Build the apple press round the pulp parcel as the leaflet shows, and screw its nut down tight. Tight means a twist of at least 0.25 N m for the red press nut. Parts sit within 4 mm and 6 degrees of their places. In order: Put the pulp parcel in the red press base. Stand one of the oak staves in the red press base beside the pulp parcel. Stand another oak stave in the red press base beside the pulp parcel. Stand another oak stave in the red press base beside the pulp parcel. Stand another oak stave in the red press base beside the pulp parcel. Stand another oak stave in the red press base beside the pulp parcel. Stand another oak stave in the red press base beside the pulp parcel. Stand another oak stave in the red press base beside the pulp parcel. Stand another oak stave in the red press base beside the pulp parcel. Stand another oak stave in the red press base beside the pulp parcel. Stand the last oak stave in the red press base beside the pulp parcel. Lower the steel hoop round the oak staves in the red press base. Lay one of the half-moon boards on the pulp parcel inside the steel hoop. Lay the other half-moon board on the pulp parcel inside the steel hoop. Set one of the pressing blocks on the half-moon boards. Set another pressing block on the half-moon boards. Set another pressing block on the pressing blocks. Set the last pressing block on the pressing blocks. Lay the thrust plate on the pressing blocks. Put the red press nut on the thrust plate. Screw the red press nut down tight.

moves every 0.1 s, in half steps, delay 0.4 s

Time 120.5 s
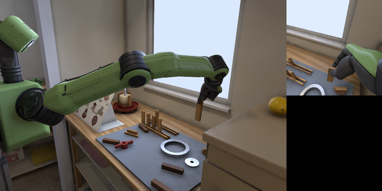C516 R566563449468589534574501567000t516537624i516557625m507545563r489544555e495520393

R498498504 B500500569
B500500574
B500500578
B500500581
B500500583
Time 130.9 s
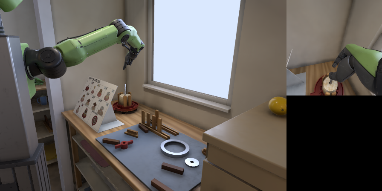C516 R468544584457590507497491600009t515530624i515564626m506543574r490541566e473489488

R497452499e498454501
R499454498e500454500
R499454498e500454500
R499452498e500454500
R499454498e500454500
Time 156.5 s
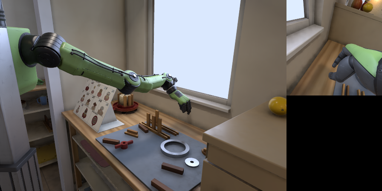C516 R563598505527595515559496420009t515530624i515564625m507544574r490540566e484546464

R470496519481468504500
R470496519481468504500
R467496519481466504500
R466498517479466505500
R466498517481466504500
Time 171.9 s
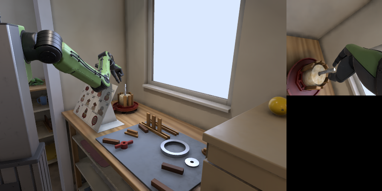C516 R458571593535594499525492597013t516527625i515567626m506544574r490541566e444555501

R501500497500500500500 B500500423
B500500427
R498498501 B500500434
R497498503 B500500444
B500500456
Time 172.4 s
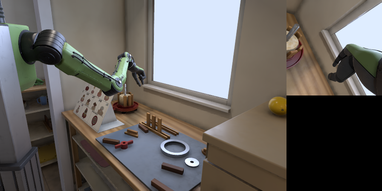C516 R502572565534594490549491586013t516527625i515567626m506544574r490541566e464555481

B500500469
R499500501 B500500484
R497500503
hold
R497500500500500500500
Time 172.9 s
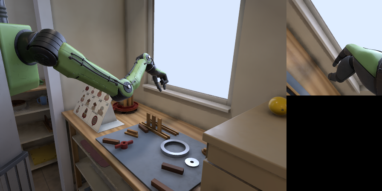C516 R533571532530594483567492574013t516527625i515567626m506544574r490541566e477555459

hold
hold
R500498500
hold
hold
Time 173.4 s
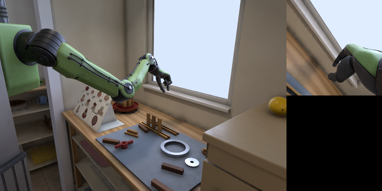C516 R536571528530594482569492572013t516527625i515567626m506544574r490541566e478555456

R500500500
hold
R500498500
R500488500e500488500
R500472500e500472500
R498456499e500458500
R498446499e502452501
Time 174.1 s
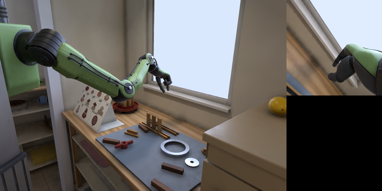C516 R536571528530594482569492572013t516527625i515567626m506544574r490541566e478555456

R498444499e502452501
R500450500e502454501
R500458500e500458500
R500470500e497462497
hold
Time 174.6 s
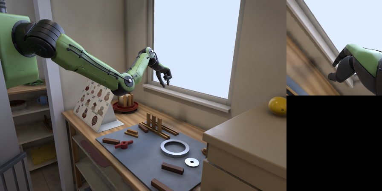C516 R536561528530594482569491572013t516527625i515567626m506544574r490541566e478547457

hold
hold
hold
hold
R479528487503504503500
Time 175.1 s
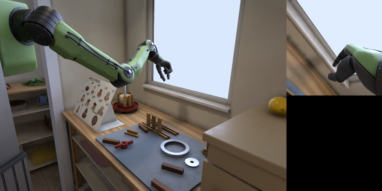C516 R536554528530594482569492572013t516527625i515567626m506544574r490541566e478537456

R457558473505508504500
R445576466506510505500
R447574467508510507500
R448574468506510508500
R448574468508508509500
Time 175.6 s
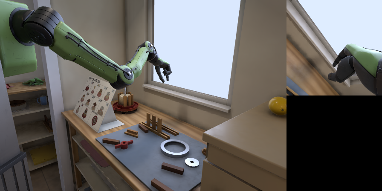C516 R533558527529594483571491570013t516527625i515567626m506544574r490541566e477539455

R448574468508508509500
R448574466506508511500
R449574467508510512500
R452568469508510512500
R469544481
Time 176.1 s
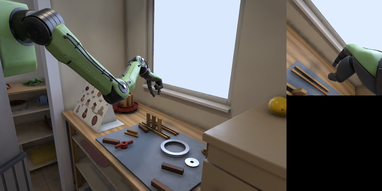C516 R520577518521597487577492564013t516527625i515567626m506544574r490541566e473551441

hold
R497502500
hold
R499504502500500500500
R500520503502500501500
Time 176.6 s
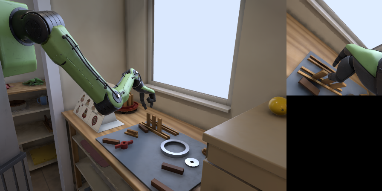C516 R509592511513599491581495558013t516527625i515567626m506544574r490541566e467558429

R500538506503498503500
R502544504503498503500
R500536503503498503500t500502500i500499500
R500528500t500507499i501494499m500500499r500500499
R498522499502500501500t500502500i500497500m500499500r500499500
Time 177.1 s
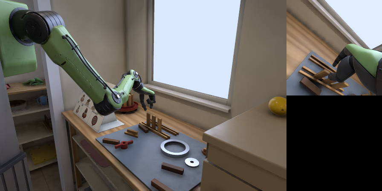C516 R509595511512599492581495558013t516527625i515567626m506544574r490541566e467558429

R498512499502500501500t499501500m500500501
Rm500500501
R500500500
Rt500505500i500495500
Rt500506500i500494500
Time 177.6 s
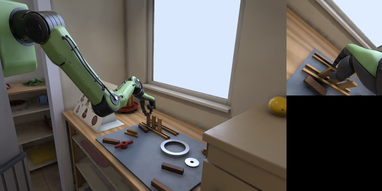C516 R509603512510599494581496559007t516531625i516563625m506543574r490540566e464560428

Rt500506500i500494500
Rt500506500i501494500
Rt500503500i501496500
Rt500505498i501494498m500500499
Rt501510496i502490496m500500497r500500498
Rt502513495i502488495r500500497
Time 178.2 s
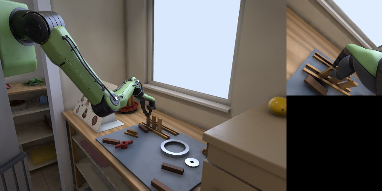C516 R509604512510599494581496559001t515535625i516559626m506543575r490540566e464560428

Rm500500497r500500497
Rt501513496i501488496m500500497r500500497
Rm500500497r500500497
Ri502488496m500500497r500500497
hold
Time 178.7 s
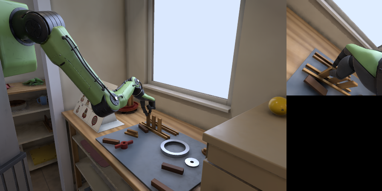C516 R509604512510599494581496559000t515537624i516557626m506544572r490540564e464560428

R500498500m500500497r500501497
R499484502
R499464502500502497500t502512496m500500497r500501498
R497436500498506496500
R495414496497510497500m500500497r500501499
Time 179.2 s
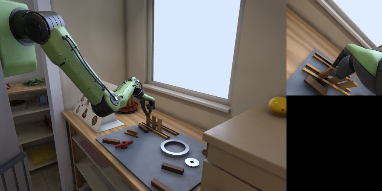C516 R509604512510599494581496559000t515537624i516557626m506544568r490540560e464560428

R495402488496520499500
R497404473495528503500
R502420464495536503500m500501499r500501499
R510436458495538503500
R519450456496538502500
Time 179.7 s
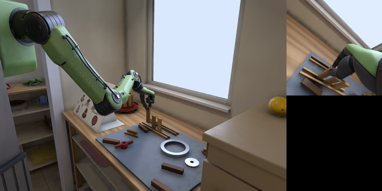C516 R508592511511599493583494556000t515537624i516557626m506544564r490541557e467558429

R529460457494540500500
R539468457496540499500
R548474457496538499500
R561478460497538495500
R571482464500538494500
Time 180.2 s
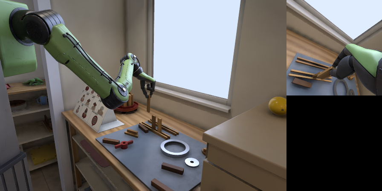C516 R510573502506599487596498529000t515537624i516557626m507545562r490543556e474552432

R578488462500538494500
R580494456495538496500
R583498453497538497500
R587500451497536497500
R593504448498534499500
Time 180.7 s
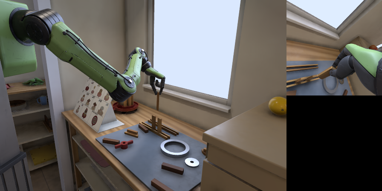C516 R523566492503599483600496494000t515537624i516557626m507545562r490543556e481544433

R595508445501532498500
R592512439503532497500
R582514439504528498500
R552510458503518500500
hold
